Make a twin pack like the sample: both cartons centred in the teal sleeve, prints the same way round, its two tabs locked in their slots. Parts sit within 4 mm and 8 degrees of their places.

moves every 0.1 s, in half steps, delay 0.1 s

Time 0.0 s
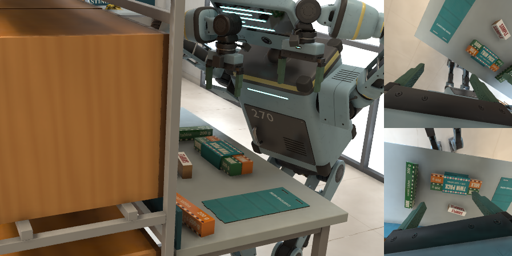C519 R529611666500600500574500432110e477571720 L581593617500600500426500567110e656555613

hold
B500500496
B499498487
B497497474
B496495461
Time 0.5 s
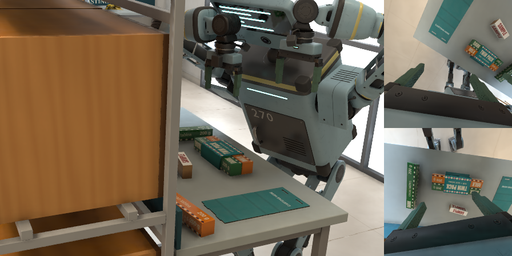C519 R527611669500600500571500430110e477571725 L577593619500600500429500570110e651555611

B495494449
B494492440
B493492432
B492491427
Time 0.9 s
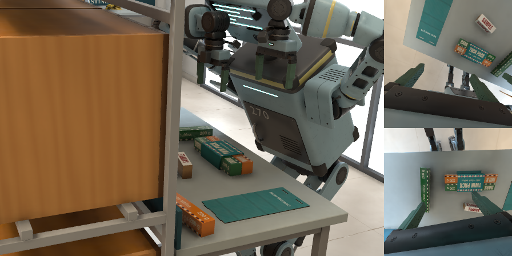C519 R519611684500600500560500420110e477571743 L561593627500600500440500580110e637555609

B492491424
B492491424
B492491426
B493492430
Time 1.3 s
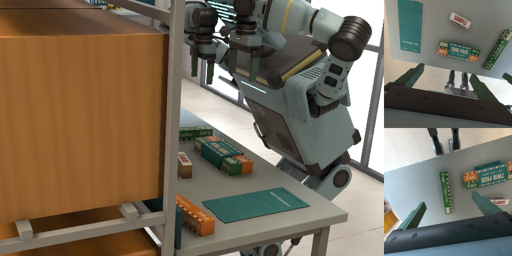C519 R511611712500600500538499407110e487571783 L538593646501600500462500592110e603555610

B494493437
B494493446
B495494456
B497496468
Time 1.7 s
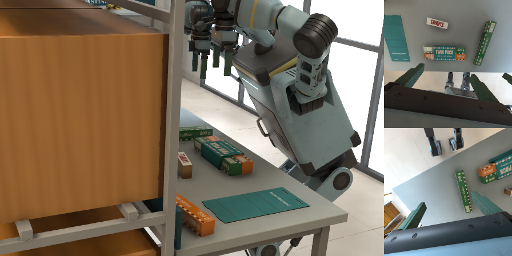C519 R510611731500600499522499402110e498571804 L525593661501600500478500598110e584555615

B498498481
hold
hold
hold
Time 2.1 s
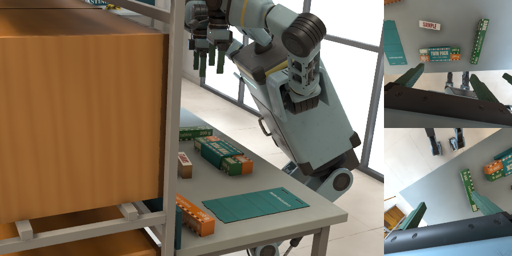C519 R510611734500600500518499402110e501571808 L523593664500600500481500598110e580555616

hold
hold
R496508495500516500465 L495510482500490500465
R493516488500532500500 L491522460500478500500
R490526479500550500500 L485536434500466500500
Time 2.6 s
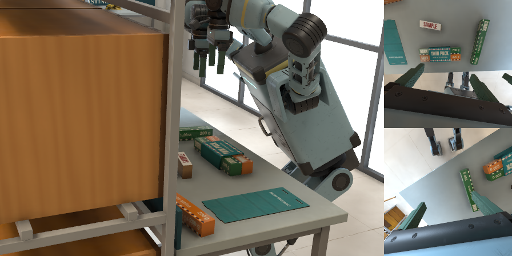C519 R510612734500600499511499401099e501571808 L522594662501600500476500597096e581556614

R488532475500566500500e504490483 L479546418500456500500
R486536474500572500500e504490481 L479552410500452500500
R485536473499572502500e491510477 L479550410500452500500
R485536473499572502500e488516475 L479550410499452502500
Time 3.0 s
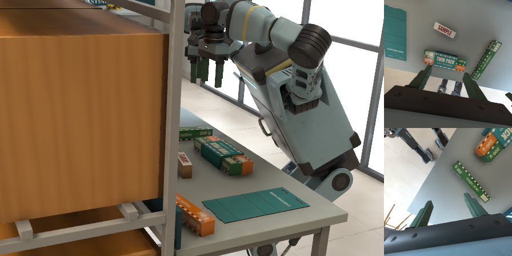C519 R507619728500600500464500407075e501571803 L519604644501600500447500585075e584564606

R486536474500572500500e494506477 L476550411499452502500
R486536474500574500500e501494477 L478550412499452502500
R486536474500574500500e502492475 L479550410500450500500
R486536474500572500500 L479550410500452500500
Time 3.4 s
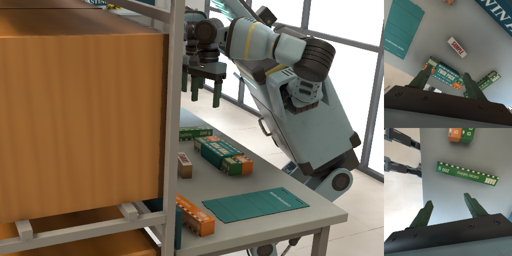C519 R504627722500600500420500440075e500571798 L514615625500600500420500560075e586572601

R485536475499572502500 L478550412499452502500
R485536475499572502500 L478550412499452502500
R486534474499572502500e506494470 L480550412498452499500
R486536474500572500500e506494466 L478550412498452499500
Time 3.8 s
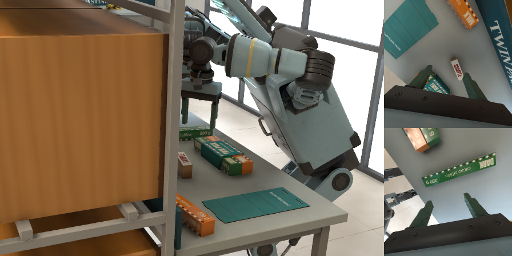C519 R501634718500600500402500482075e500571793 L510625608500600501405500532075e586576599

R485536473500574500500e505496467 L478550412499452502500
R485536473499574502500e505498467 L478550412499452502500
R486536474499572502500e505500467 L478552412499452502500
R486536474500572500500e505502465 L478550412499452502500
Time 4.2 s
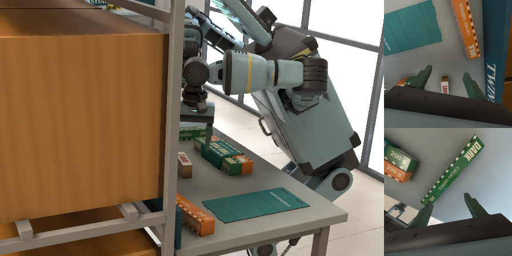C519 R498641712500600500407500536075e502570786 L506636589500600500400500496075e582580597

R486536474500572500500e506502463 L478550412499452502500
R486536474499572502500 L476550411500454500500
R485534475499570502500e500514468 L475548415500456500500
R487528479498558499500e492524480 L478540432499462502500
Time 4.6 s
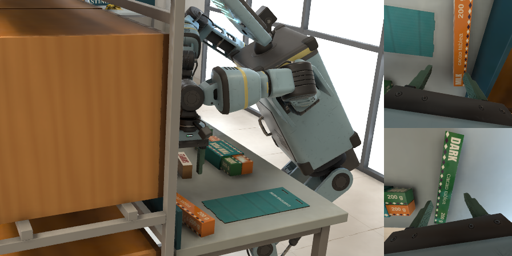C519 R495650705500600500444500583075e503572776 L501649567501600501410501457075e569586599

R491520484498542499500e493520486 L484528453499472502500
R497510493499522502500 L492512476499486502500
L497504493
hold
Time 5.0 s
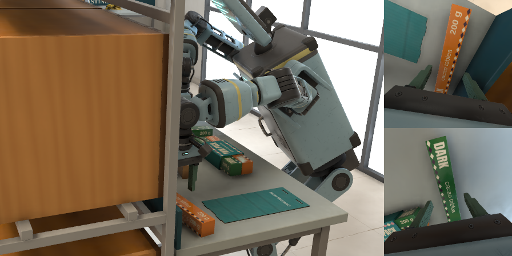C519 R494654702500600500468500595075e502574774 L499654559500600500419500442075e564589599

hold
R499518502500500500489 L501520498500500500489
R502534504 L507542497
R504542505 L509552497
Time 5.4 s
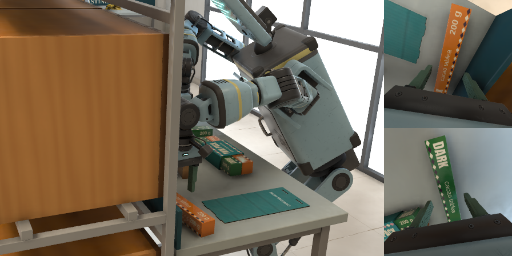C519 R494655703500600500468500595073e502574774 L499655559500600500418500442070e564590599

R502540504 L508546496500502500500
R502526504 L504530498
hold
hold
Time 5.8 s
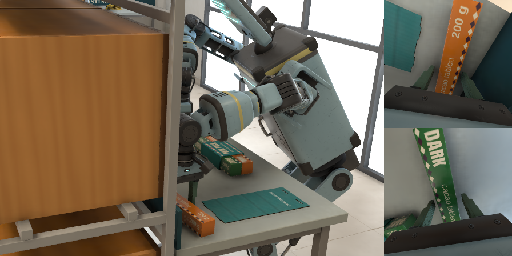C519 R494663704500600500468500595064e500578773 L501665558500600500418500443064e564593598

R500498500500500500472 L500498500500500500472
hold
hold
hold
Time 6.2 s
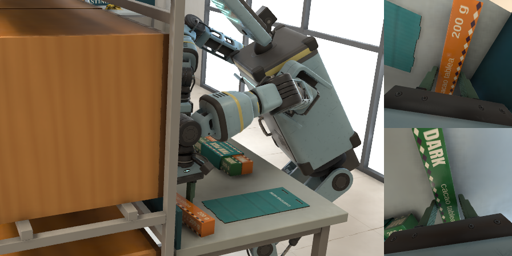C519 R494663704500600500468500595043e500577773 L501665558500600500418500443043e564593598

hold
hold
R500492500 L500478500
R500480500 L502456501500498500500
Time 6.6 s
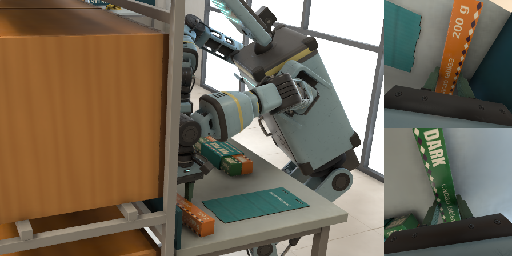C519 R494663704500600500468500595039e500577773 L501664558501600500418501443039e564593598

R500464500 L507434504500492500500
R500456500 L519428508500482500500
R500450500 L536446515500460500500
R500452500 L556474521500440500500e576484481
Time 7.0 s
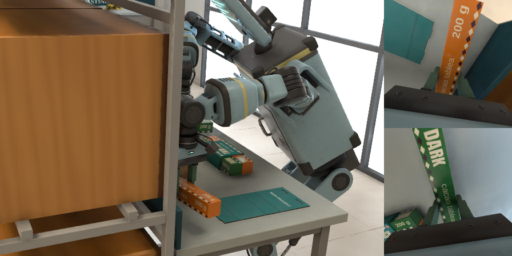C519 R494655704500600500467500595039e501575775 L503651559500600500424500435039e568588598

R504462501500492500500 L566490523500428500500e591500477
R509476501500482500500 L568492524502426501500e588506480
R511486502500474500500 L567494526502426501500e586514484
R509492504500470500500 L564496527500428500500e581528485
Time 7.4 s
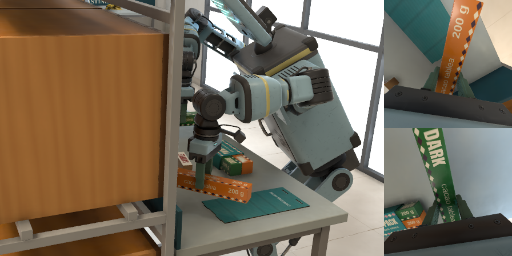C519 R495648704500600500459500591039e502572777 L517649565500600500467500405039e586586594

R509496504501474498500 L553496522501440498500e565544486
R509498501501480498500 L542496516503454499500e548544489
R507498500500484500500 L537496513501460498500e537544491
R506498502500484500500 L535496512500462500500e536548493
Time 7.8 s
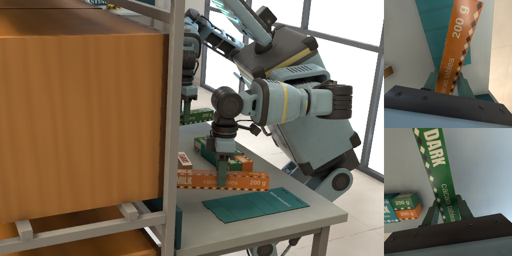C519 R497648704500600500442500582039e502572778 L528648570500600500512500401039e602597591

R505498503500486500500 L531498511500466500500e531534497
R506498502500486500500 L525496512500470500500e527498504
R504498501500488500500 L525494510500472500500e525464510
R505498503500488500500 L526494508500472500500e529450515
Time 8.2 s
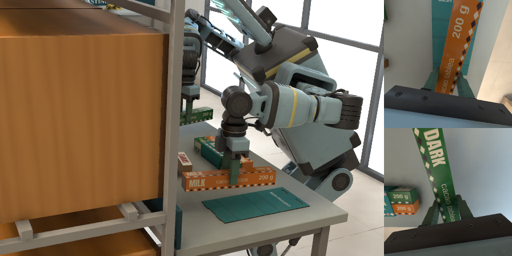C519 R498648705500600500435500576039e502573778 L533648572500600500532500405039e607600591

R505496503500488500500 L528494509500472500500
R509496501500480500500 L538496516500458500500
R512496501500472500500 L555496523502440501500
R512496503500468500500 L564494527502428501500
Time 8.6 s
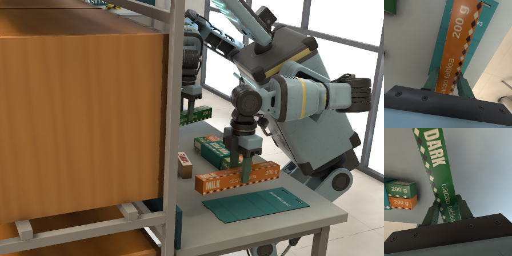C519 R500647705500600500424500564039e501573779 L542648576500600500563500422039e616587597

R514494505500468500500 L567492529500426500500
R512494503500468500500 L566492528500426500500
R512496503500466500500 L566494528502426501500
R512496503500466500500 L567494526502426501500e552466545
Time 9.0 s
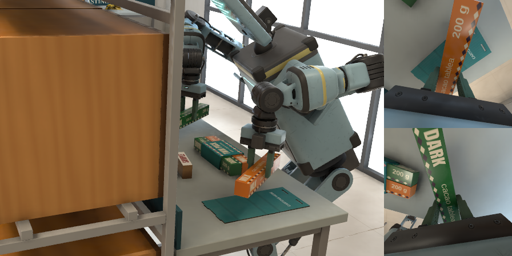C519 R502646706500600500411500547039e500574780 L554647581500600499592500461039e625577604

R512496503500468500500 L567494526501426498500e549470545
R512496503500468500500 L566494528501426498500e542464553
R514496505500466500500 L564494527500426500500e542468555
R512496503500472500500 L556494524500436500500e546490543
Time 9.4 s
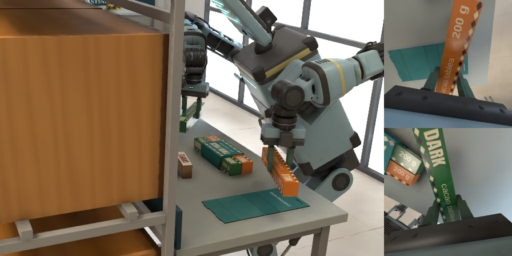C519 R505646707500600500402500520039e499575781 L570646588500600500597500522039e638567618

R509496501500480500500 L544496518500452500500e541510525
R504498501501488498500 L525498510500472500500e525512512
hold
L500498500501498498500
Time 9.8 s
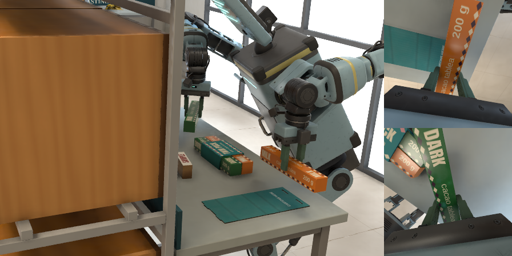C519 R507645707500600500400500510039e499576781 L576645590500600499589500545039e644569622

R500498500
hold
hold
R500498500499498502500 L501528503e509528487
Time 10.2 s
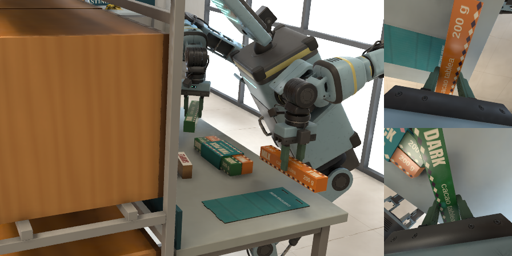C519 R506645707500600500400500510039e499576781 L576645590501600500589500545039e644569622

L501558503500502500500e510542475
R501500498500500500500 L502578501e499534473
L502580501
L501560503
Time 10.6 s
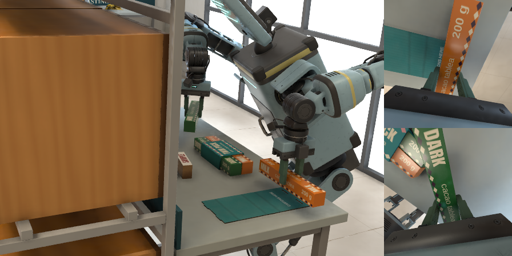C519 R507645707500600500400500509039e499576781 L576660591500600500590500544039e644576616

R499498502 L501532503500502500517
L500512500
hold
hold
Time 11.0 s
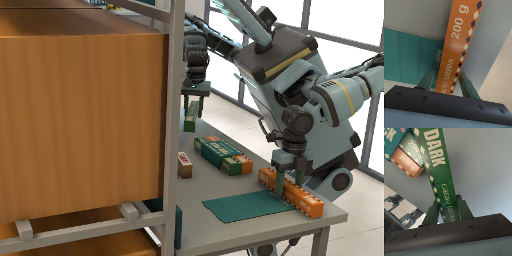C519 R506645707500600500400500509039e499576781 L576665591500600500590500543056e642577615

L502496501
L502476501
L498456503
L485442514503502502500
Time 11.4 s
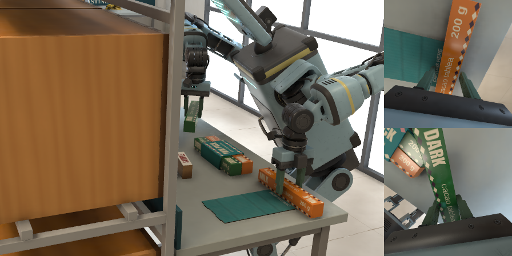C519 R506645707500600500400500509039e499576781 L576660591500600500590500544056e643575616

L469442527505506503540e503500502
L447460549509512504540
L428482567515518506540
L421492574517520507534
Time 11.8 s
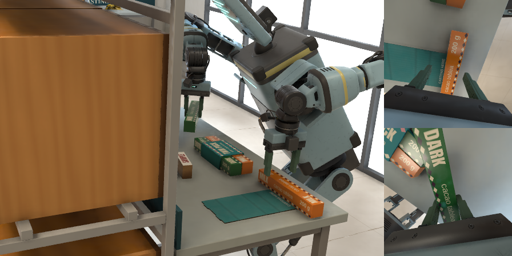C519 R507645707500600500400500509039e499576781 L566651601497600507593500536090e640576613

L419494576517520504500
L419494576517518504500e437544443
L419494576518518505500e431556441
L421492574518520505500e421568442
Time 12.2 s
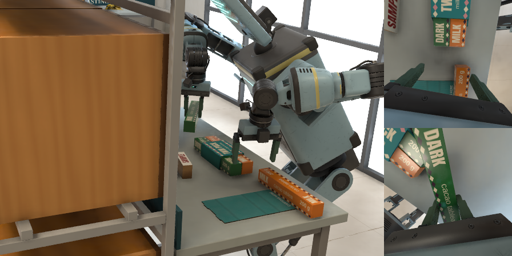C519 R506645707500600500400500509039e499576781 L550650615496598518597500524110e631582604

L423492574517518504500
L432494568515516503500
L442496557513514502500
L445496552513514502500e398638476
